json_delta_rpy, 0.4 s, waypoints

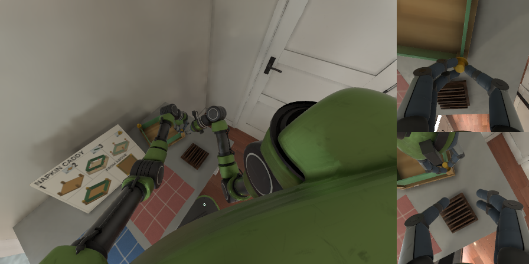R 490 -238 983, 38 1 -92, -4 -100 -2, 50, tips 0 -34 146, 12 33 147, -12 33 147. L 597 -196 890, -1 5 -100, 17 -98 -5, 9, tips 0 12 144, 12 -17 146, -12 -12 146. Base. Camera 94 -36 1656, 47 -27 -84, -50 -87 0

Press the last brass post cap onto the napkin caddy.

{"right": {"position": {"x": 0.2, "y": 0.0, "z": -0.3}, "thumb": {"thumb_x": 0.0, "thumb_y": -0.2, "thumb_z": 0.0}, "index": {"index_x": 0.0, "index_y": 0.1, "index_z": -0.4}, "middle": {"middle_x": 0.0, "middle_y": 0.1, "middle_z": -0.4}}, "left": {"position": {"x": -2.9, "y": 4.6, "z": 33.5}, "rotation": {"roll": 0.1, "pitch": 0.1, "yaw": -0.8}, "grip": 0.34, "thumb": {"thumb_x": 0.0, "thumb_y": 18.9, "thumb_z": 1.0}, "index": {"index_x": 0.0, "index_y": -16.9, "index_z": 0.1}, "middle": {"middle_x": 0.0, "middle_y": -21.3, "middle_z": -0.2}}}
